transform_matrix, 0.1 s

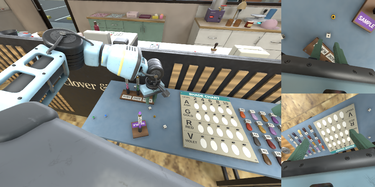R 399 -280 1180, 0 0 -100, 0 100 0, 110. L 506 118 928, 0 0 -100, -73 68 0, 31. Base. Head 22 47. Camera 147 30 1386, 63 26 -73, 38 -92 0
right matrix: -1.000 0.002 0.005 0.399 0.002 1.000 -0.004 -0.280 -0.005 -0.004 -1.000 1.180; gripper: 0.110
left matrix: -0.683 -0.731 0.002 0.506 -0.731 0.683 0.002 0.118 -0.002 0.000 -1.000 0.928; gripper: 0.031
base: 0.000 0.000 0.000
head: 0.392 0.825

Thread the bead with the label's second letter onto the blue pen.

left matrix: -0.616 -0.787 0.002 0.504 -0.787 0.616 0.002 0.117 -0.002 0.000 -1.000 0.902
